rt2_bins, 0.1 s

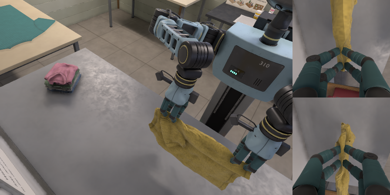R 534 -118 316, 17 0 -99, -99 -1 -17, 0, tips 17 -5 131, 19 11 131, -19 9 130, -19 -6 130. L 530 121 316, 17 0 -99, -99 -1 -17, 0, tips 19 7 130, 19 -9 130, -19 -2 130, -19 13 130. Base. Camera 884 14 787, -56 -38 -74, -64 77 9

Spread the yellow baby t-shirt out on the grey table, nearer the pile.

0 128 128 128 128 128 128 255 128 128 128 128 128 128 128 128 128 128 128 128 128 128 128 128 128 128 255 128 128 128 128 128 128 128 128 128 128 128 128 128 128 128
